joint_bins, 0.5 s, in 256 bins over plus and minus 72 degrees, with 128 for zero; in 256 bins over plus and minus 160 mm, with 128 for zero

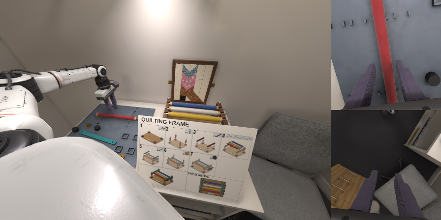R joints 132 78 -99 118 -66 114 -97, 320 -360 324, 0 0 -100, 61 79 0, 34. L joints 89 89 -100 68 94 -80 100, 343 676 85, 0 0 -100, -85 -52 0, 41. Torso joints 394. Base. Head 40 40. Camera 135 55 553, 58 49 -64, 64 -76 0

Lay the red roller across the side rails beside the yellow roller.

128 128 128 128 128 128 128 68 119 124 123 124 134 141 127 82 128 128 128 128 128 128
